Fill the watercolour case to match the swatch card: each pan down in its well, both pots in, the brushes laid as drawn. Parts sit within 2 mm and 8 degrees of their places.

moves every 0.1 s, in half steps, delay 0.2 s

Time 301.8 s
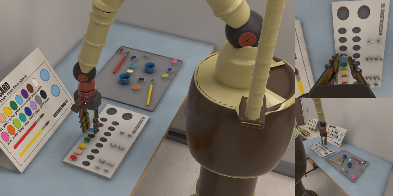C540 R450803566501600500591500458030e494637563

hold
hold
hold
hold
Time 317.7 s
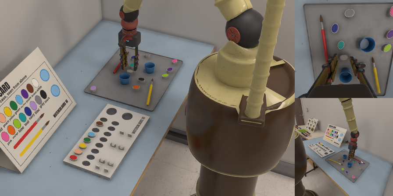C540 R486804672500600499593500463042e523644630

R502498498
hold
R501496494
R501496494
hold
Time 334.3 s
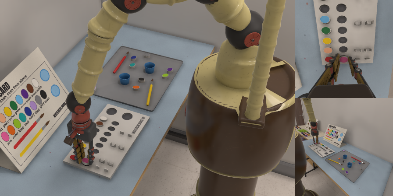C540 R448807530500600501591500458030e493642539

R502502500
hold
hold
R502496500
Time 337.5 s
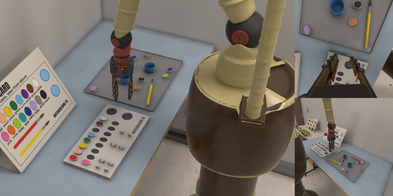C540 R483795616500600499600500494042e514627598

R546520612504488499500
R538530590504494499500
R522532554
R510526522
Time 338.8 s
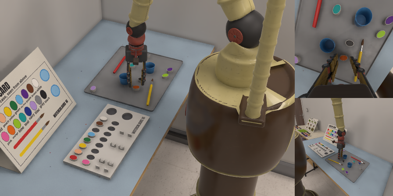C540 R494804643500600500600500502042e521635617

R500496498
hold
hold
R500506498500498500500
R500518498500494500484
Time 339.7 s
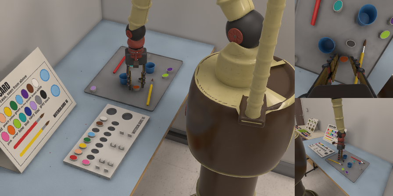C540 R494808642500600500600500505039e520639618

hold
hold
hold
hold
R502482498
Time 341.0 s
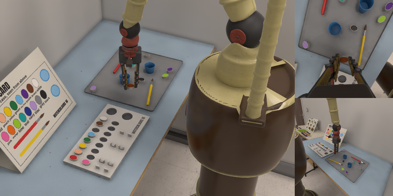C540 R485794621500600501600500497030e516626601

R456498378498518502500
R456498378498518502500
R456498380498518502500
R453498382498518502500
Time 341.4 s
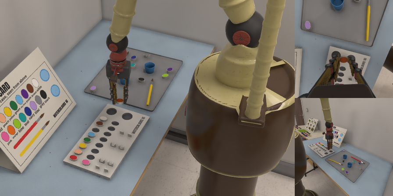C540 R475794596500600501599500484030e508625583

R453500382496520501500
R454500380496520501500
R456500380498518502500
R453500382498518502500
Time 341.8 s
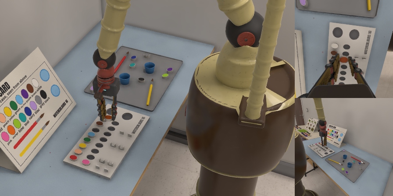C540 R465794570500600501595500470030e503626565

R457508385496518499500
R460522396496514501500
R465532413498508502500
R478534446
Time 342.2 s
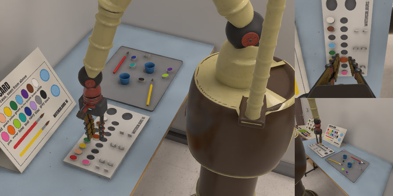C540 R455797545500600501591500459030e499631549

R491530476
R499518494
hold
hold
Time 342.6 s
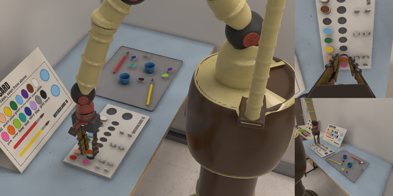C540 R451803538500600500591500458030e495637544

hold
hold
hold
R504496503
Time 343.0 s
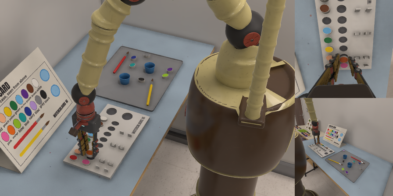C540 R451803538500600500591500458030e495638544

hold
R504496503
hold
hold
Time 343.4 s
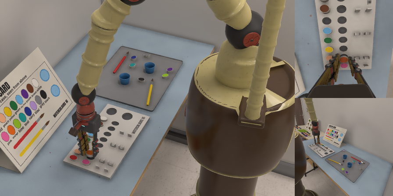C540 R452803538500600500591500458030e495637544

R502506502
R502514502
R504516503
R502512500
R502508500
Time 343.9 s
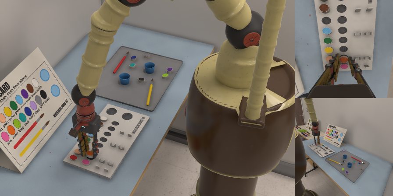C540 R452806538500600500591500458030e494640544

R502504500
R502502500
hold
hold
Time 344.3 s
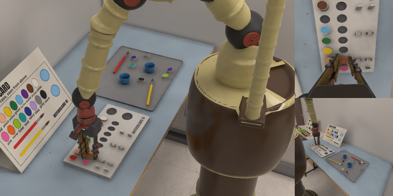C540 R452808538500600500591500458030e494641544

R502498502500500500512
hold
hold
hold
hold
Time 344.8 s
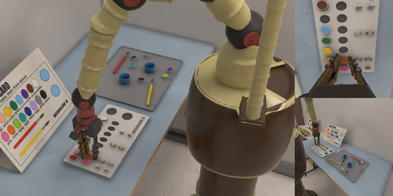C540 R452808538500600500591500458030e493642544

hold
hold
hold
hold
hold
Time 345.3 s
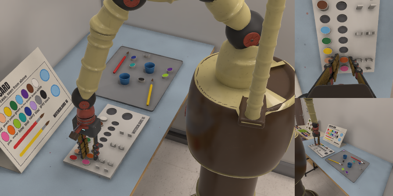C540 R451808538500600500591500458041e493642544

R504488501
R504472501
R510456512
R520446533
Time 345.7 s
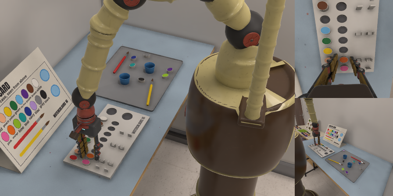C540 R452806538500600500591500458042e494640544

R538450561500496500500
R555462589500488500500
R565478608500482500500
R570490615500476498500
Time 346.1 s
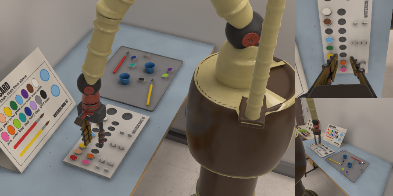C540 R459796550499600500592501461042e500629552

R570498615500472498500
R568498612502470500500
R570498613502470500500
R570498615502470498500
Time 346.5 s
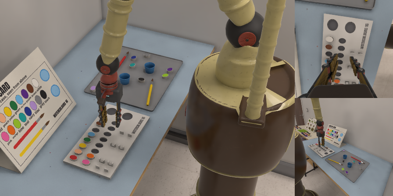C540 R474795575499600499598500480042e506625570

R570500615502472498500
R568498614502472498500
R570498615502470498500
R570498615502470498500
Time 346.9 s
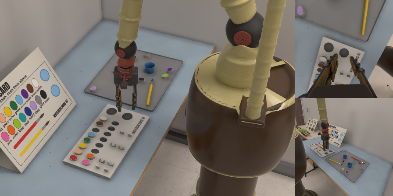C540 R488795599500600499600500502042e513624588

R570498615502470498500
R570498615502470498500
R568498614502472498500
R568498614502472498500
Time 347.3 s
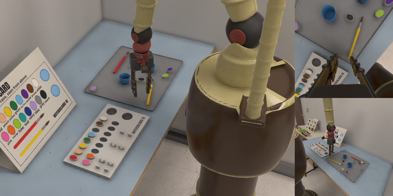C540 R503795624500600499597501524042e525624607

R568500614502472498500
R568502612502472498500
R565510608502476498500
R559522598504484499500
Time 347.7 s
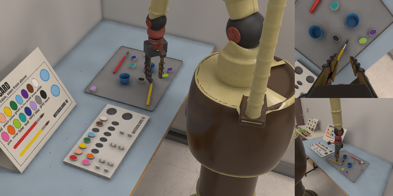C540 R518796648500600499590501543042e537626622

R546530573504492499500
R526530542
R509522516
R502510502
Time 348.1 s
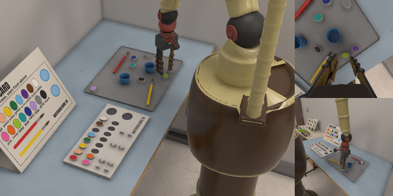C540 R528802664499600499587501550042e545633633

hold
hold
R502496498500500500500
hold
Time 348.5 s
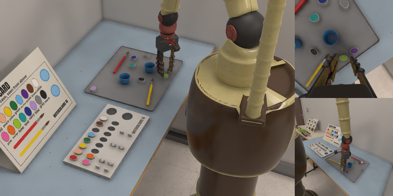C540 R528804665500600500587500550042e544635633

hold
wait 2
R501496496
hold
hold
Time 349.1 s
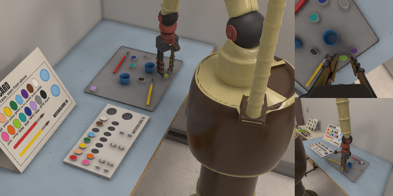C540 R528804665500600500587500550042e544635633

R500496498
hold
R500498498
R501510496
R501520496500502500484
R501522496
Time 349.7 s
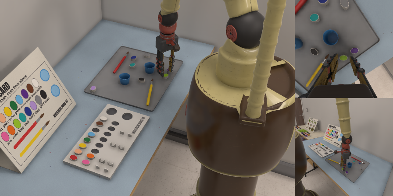C540 R528805665500600500587500550042e544636634

R501516496
hold
R503500496
hold
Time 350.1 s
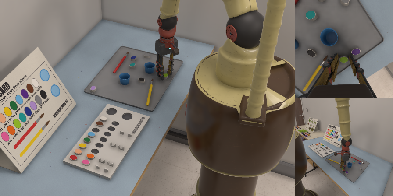C540 R528809664500600500587500549032e543639635

hold
hold
hold
R500482498
R499466496
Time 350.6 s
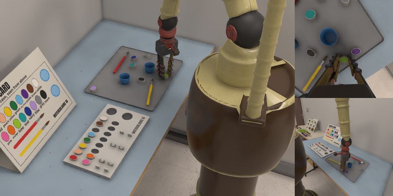C540 R528809664500600500587500549030e543639635

R492448482
R481438461500502500500
R461446433500508500500
R446462407498514500500
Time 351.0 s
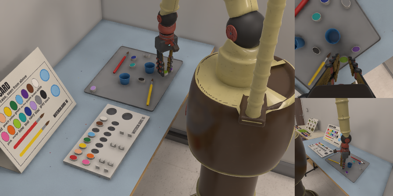C540 R525799661500600500587500549030e543630629

R437480393498522500500
R435490390498526502500
R435496390500528502500
R437498391498528502500
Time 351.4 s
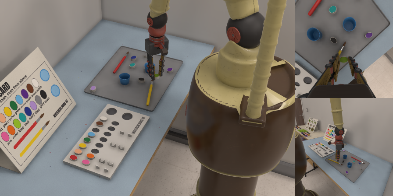C540 R512794639501600501594499535030e532624616

R435498388498530502500
R435498388498530502500
R435498388498528502500
R435498388498528502500
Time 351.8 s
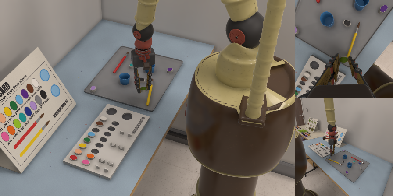C540 R498794616501600501599499514030e520623600

R435498388498530502500
R435498388498530502500
R437498389498530502500
R435498390498530502500
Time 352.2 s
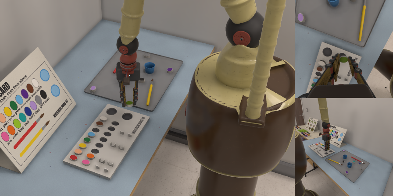C540 R484794593501600501600499493030e510623582

R435498390498528502500
R435498390498528502500
R435502392498528502500
R436508395498526502500
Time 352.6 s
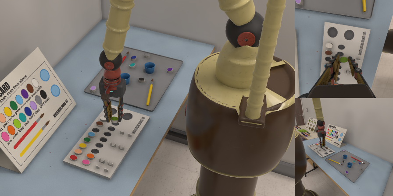C540 R470794569501600501596500472030e504625564

R442520404496518501500
R452532418496512501500
R470534449
R486530479
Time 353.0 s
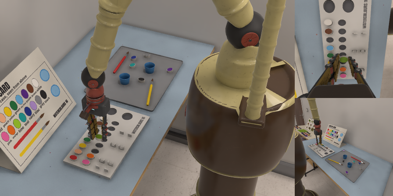C540 R457799548501600501591499458030e498632551

R499516496
R502504500
R502496500500500502500
R502498500
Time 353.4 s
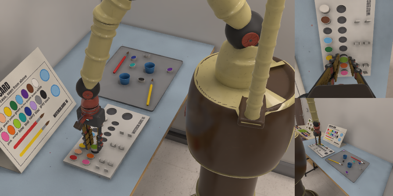C540 R455803545500600500591500458030e496636549

hold
hold
hold
R501496504
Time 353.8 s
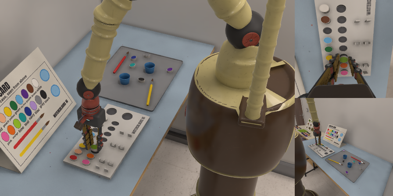C540 R455803545500600500591500458030e496636549

R503496505
hold
hold
hold
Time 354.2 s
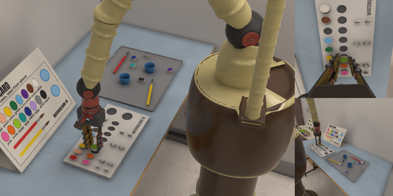C540 R455803546500600500591500458030e496636549

R502506502
R504514503
R504514503
R502510502
R502508500
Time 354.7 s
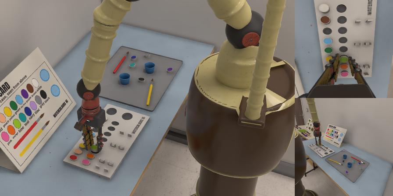C540 R455806546500600500591500458030e495638549

R504506501
R502504502
hold
hold
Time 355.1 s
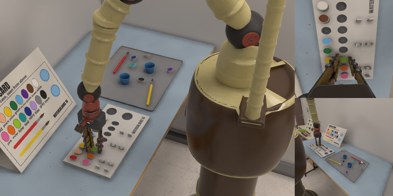C540 R455808546500600500591500458030e494640549

R502498500502500502512
hold
R502498502500500500500
hold
